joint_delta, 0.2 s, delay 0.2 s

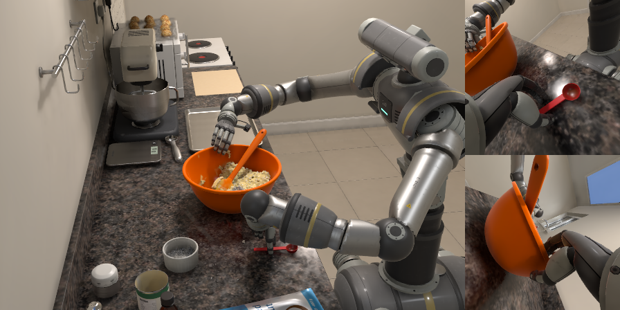R joints 65 55 -56 88 -39 48 79, 634 -161 1018, 43 56 -71, -10 81 57, 33, tips 12 15 104, 18 61 105, 3 61 105, -11 61 103, -23 62 92. L joints 62 45 -47 87 95 -94 -65, 549 215 924, -12 10 -99, 18 98 8, 29, tips 12 -18 105, 20 -61 106, 5 -60 105, -8 -35 50, -18 -33 46. Torso joints 236. Camera 766 1288 1769, -10 -88 -46, -99 13 -3

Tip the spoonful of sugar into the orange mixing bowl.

R500500500500500500500513t501494500i500507500m500507500r500508500l500509500 L500500500500500500500501t500500500i500500500m500500500r500500505l501500501
